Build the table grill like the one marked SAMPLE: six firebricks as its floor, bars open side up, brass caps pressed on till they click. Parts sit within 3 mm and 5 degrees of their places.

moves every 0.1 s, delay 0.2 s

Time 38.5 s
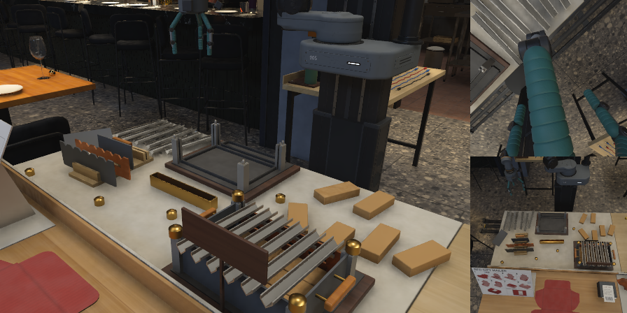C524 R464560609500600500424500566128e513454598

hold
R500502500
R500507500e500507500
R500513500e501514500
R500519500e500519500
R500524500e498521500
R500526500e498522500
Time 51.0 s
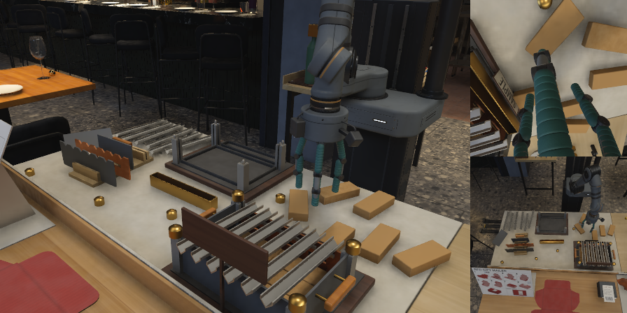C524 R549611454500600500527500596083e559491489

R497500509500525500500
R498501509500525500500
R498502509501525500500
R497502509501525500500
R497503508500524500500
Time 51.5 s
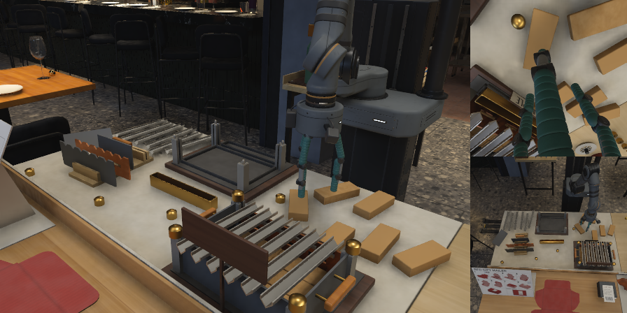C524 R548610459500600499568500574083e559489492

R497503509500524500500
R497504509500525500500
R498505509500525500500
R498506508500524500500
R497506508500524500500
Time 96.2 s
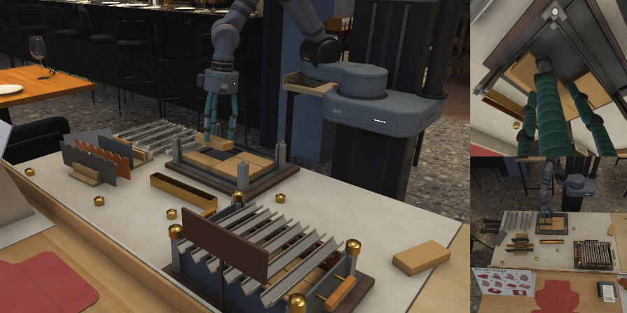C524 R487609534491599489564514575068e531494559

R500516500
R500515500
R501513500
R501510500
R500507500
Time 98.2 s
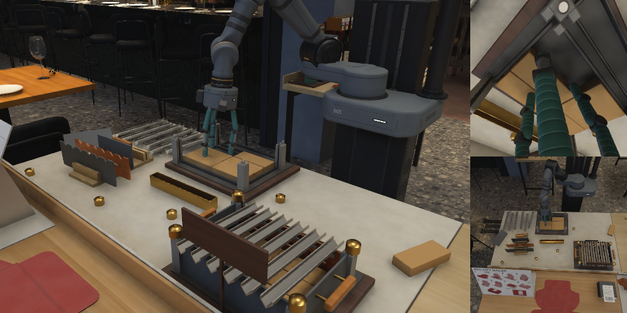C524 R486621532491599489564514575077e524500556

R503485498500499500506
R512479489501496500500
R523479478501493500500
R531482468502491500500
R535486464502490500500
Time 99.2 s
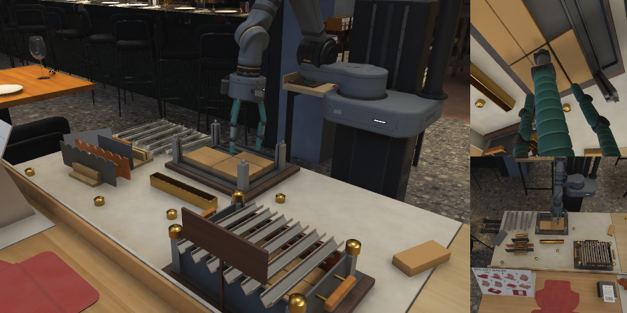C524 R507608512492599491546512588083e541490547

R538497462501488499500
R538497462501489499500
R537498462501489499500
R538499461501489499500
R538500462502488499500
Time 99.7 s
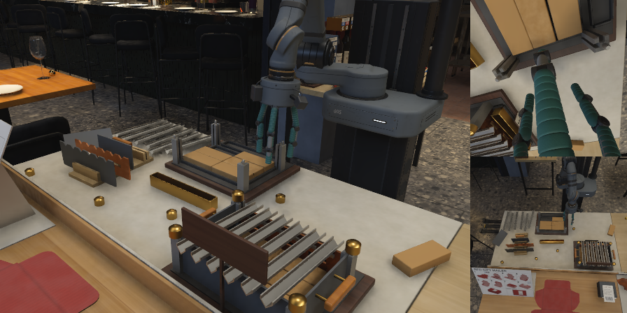C524 R529605491494600493526508596083e549489534

R538500461502488500500
R538500461501489500500
R538501462501489499500
R537502462501488499500
R537503462501488499500
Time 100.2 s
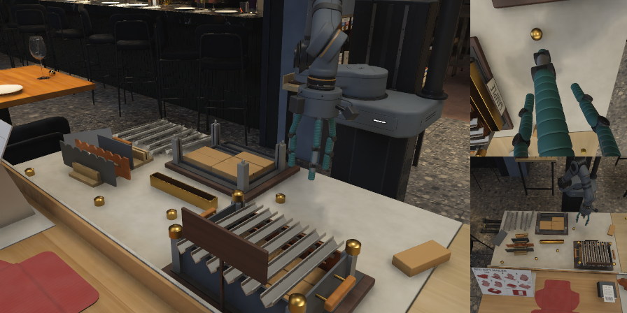C524 R550605470495600496505504600083e556491516

R538503462501489499500e517514469
R538504462500489499500
R537505462500488499500
R537506461500488499500
R537507461501489499500
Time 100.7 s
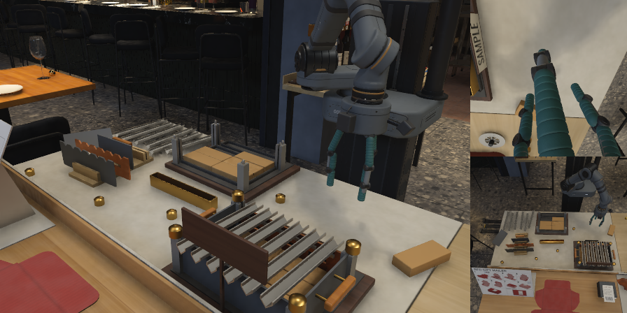C524 R571607449497600498483502598083e566498498

R537509463501489499500
R536512464500489499500
R531514468499491499500
R525516474499493499500
R515515484499495500500
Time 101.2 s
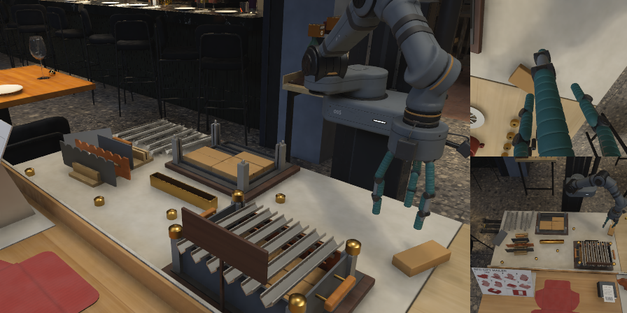C524 R592611428499600501462499592083e578508477

R506512492
R501506497
R500501500499500499500
hold
hold
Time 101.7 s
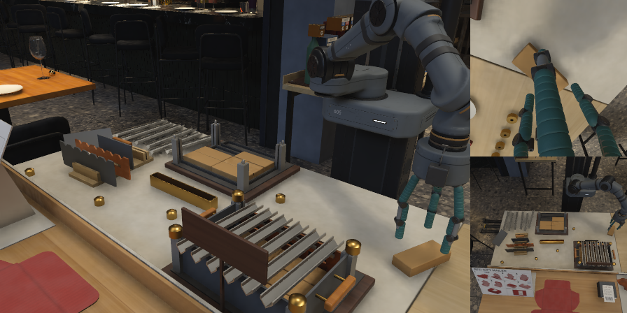C524 R599618420499600500455499589083e584515469

R500505500
R500511501500499500500
R501515502
R501516501
R500513501
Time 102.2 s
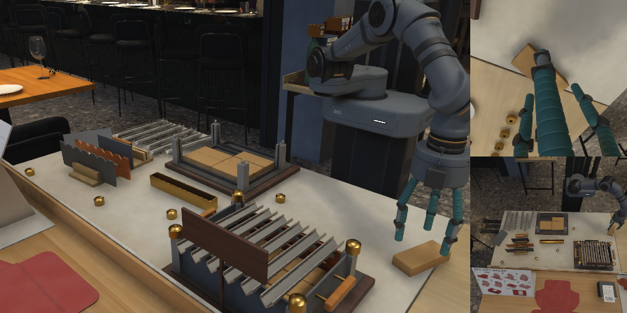C524 R599620421500600500454500589083e584516469

R500509500
R500504500
R500501500
hold
R500500500500500500477
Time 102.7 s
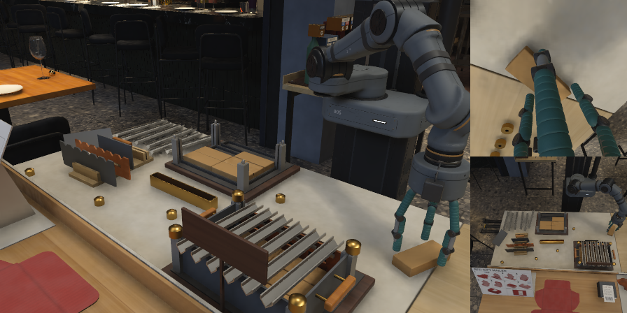C524 R600626421500600500454500589083e585519468

hold
hold
hold
hold
hold
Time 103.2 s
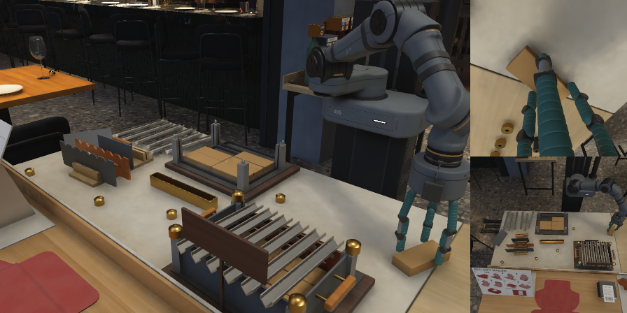C524 R600626421500600500454500589069e585519468

hold
hold
hold
hold
R500492501500501500500
R500483504500504500500
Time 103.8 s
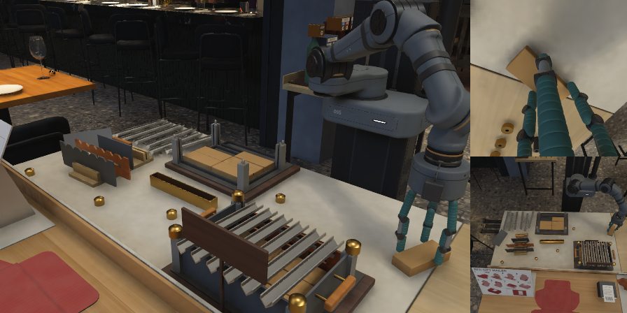C524 R600626421500600500454500589068e585519468

R500468509499512501500
R500458516498519502500
R501454520497523502500
R500456521497525501500
R500463519498523501500e496480527
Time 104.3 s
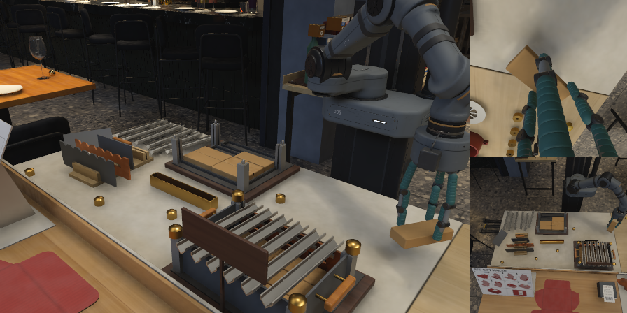C524 R600612426498600497474502596068e584510475

R500470515499520501500
R501479510499514500500
R501488506499508500500
R500494503
hold
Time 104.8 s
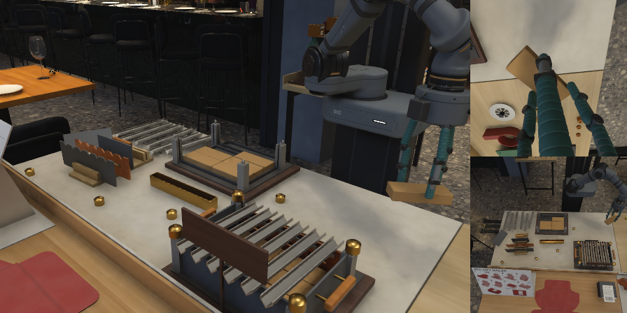C524 R600595434496600494509506599068e582499488

R500499500500500500500
hold
hold
R500500500500500500490 B500496500
B500489500
B500481500
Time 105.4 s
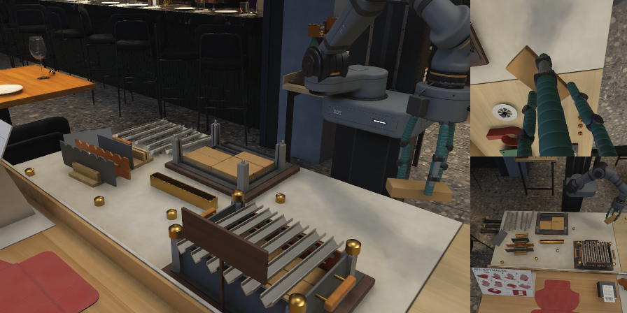C524 R600595435495600495511506599068e582498489

B500473500
B500466499
B500460499
B500453500
B500447500
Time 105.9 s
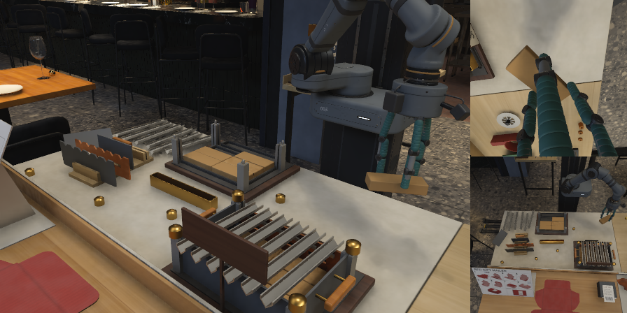C524 R589595444495600495511506599068e573498497

B500443499
B501439499
B501436499
R500499500 B500433499
B500431499
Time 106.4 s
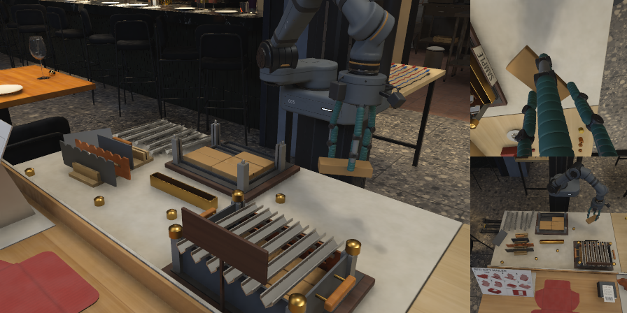C524 R565595464495600495511506599068e550498516

B501430500
B501430500
B500431499
B501432499
B501435499
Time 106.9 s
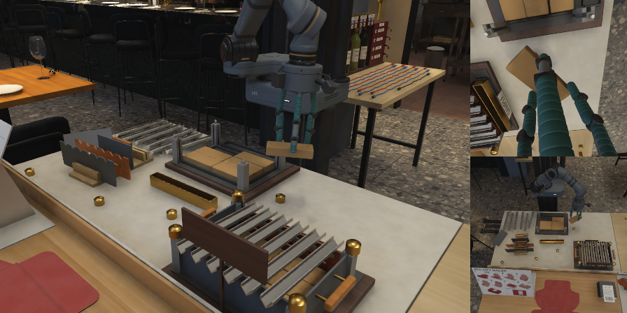C524 R536595490496600495511506599068e521498542

B500438499
B501443499
B501448500
B500454500
B500459500
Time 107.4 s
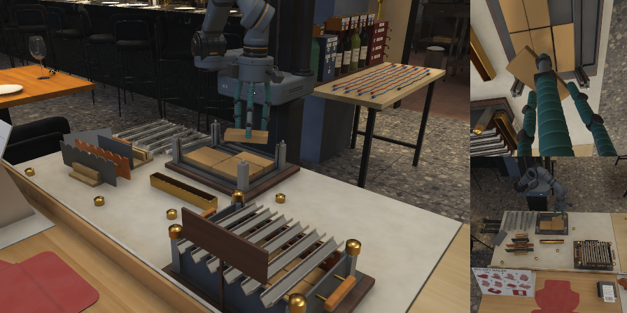C524 R510595512496600494512506599068e494498565

B501466499
B501473499
B500481500
B500489500
hold
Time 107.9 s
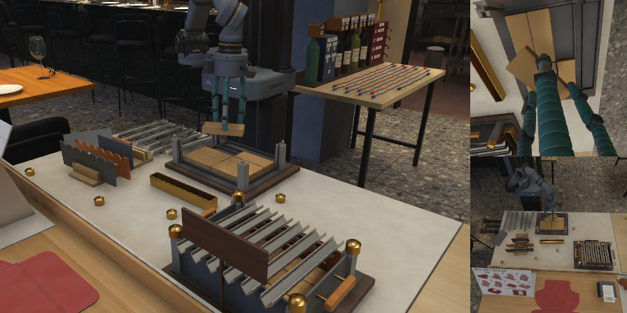C524 R495595525496600495512506599068e478498579

hold
hold
hold
hold
R500496503499503500500
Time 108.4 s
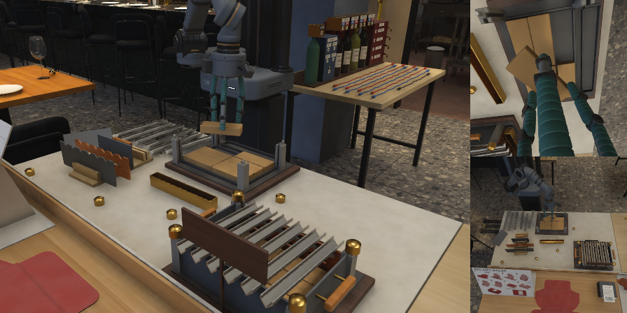C524 R494595526495600495512506599068e476498581

R501495506499507500500
R503500511498513500500
R503508516497520500500
R504516519496523500500
R504520520496524500500
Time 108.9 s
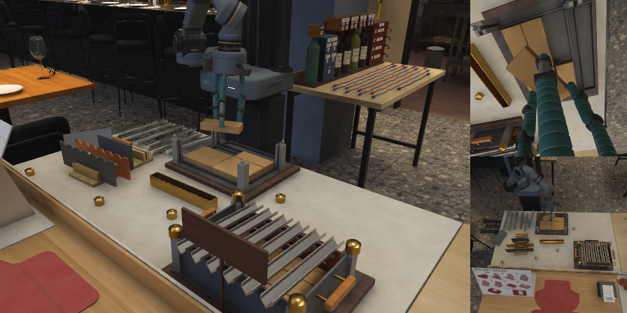C524 R495595530494600493527508596068e476497584

R504523519497522500500
R503523515497518499500
R502518509498512499500
R500512505499506500500
R500505502
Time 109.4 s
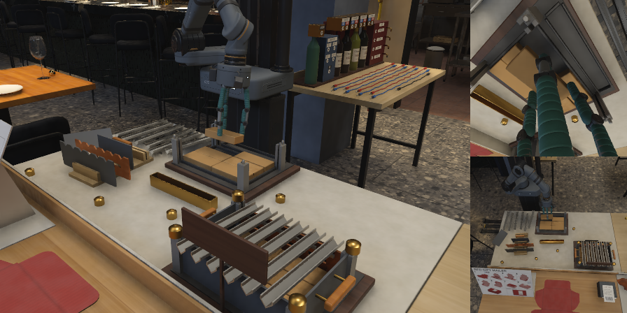C524 R496607539491599489562514577068e479499589

hold
R500499500
hold
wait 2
R501503505
R501508508
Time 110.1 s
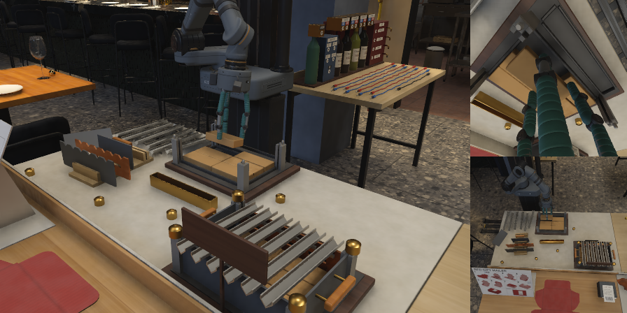C524 R496609539491599489564515575068e480500589

R500511508
R500513505501501500500
R500515502
R501516501500500500500
R501513501
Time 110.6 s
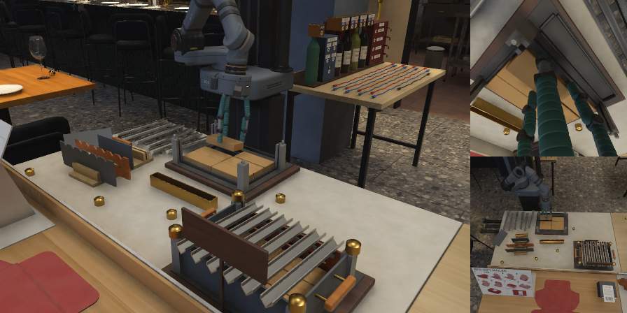C524 R496614542490599489565514575068e481502589

R500508500
R500504501
hold
hold
R500499500500500500500
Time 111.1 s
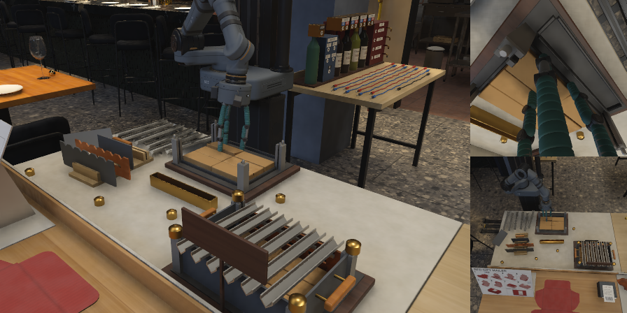C524 R496620542490599489564515575068e482505587

hold
hold
hold
R500500500500500500510
R500500500500500500509
hold
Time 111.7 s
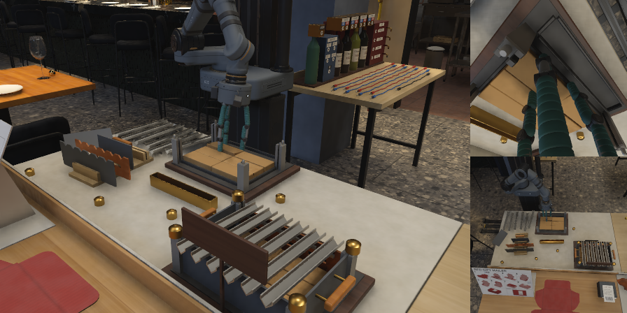C524 R496620542490599489564515575068e482506587

hold
hold
hold
R501493501
R501485501500500499480
R499479497
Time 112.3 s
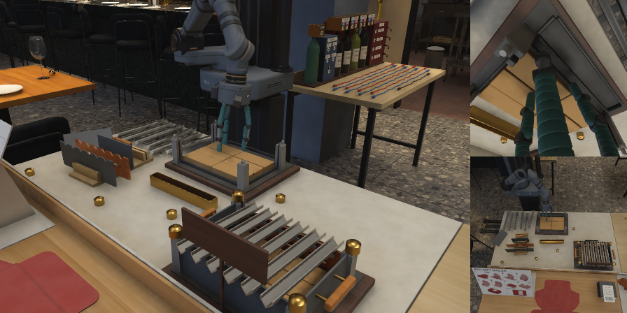C524 R496620542490599489564515575077e482506587

R496478490
R490481476502500499500
R484486463
R480491456503500499500
R479495454503499498500
